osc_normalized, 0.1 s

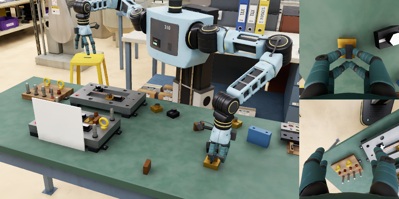R 303 -420 218, 0 0 -100, 0 100 0, 112, tips 19 -66 131, 19 66 131, -19 66 131, -19 -66 131. L 282 508 38, 0 0 -100, -91 -42 0, 9, tips 18 12 130, 19 -13 130, -19 -5 127, -19 5 127. Base. Camera 1051 1060 717, -56 -70 -44, -78 62 1

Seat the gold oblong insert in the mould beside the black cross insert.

[0.000, 0.000, 0.000, 0.000, 0.000, 0.000, -1.00, 0.000, 0.000, 0.000, 0.000, 0.000, 0.000, 0.000, 0.000, 0.000, 0.000, 0.000, 0.000, 0.012, -0.031, 0.104, 0.000, 0.000, 0.000, 1.00, 0.000, 0.000, 0.000, 0.000, 0.000, 0.000, 0.000, 0.000, 0.000, 0.000, 0.000, 0.000, 0.000, 0.000, 0.000]
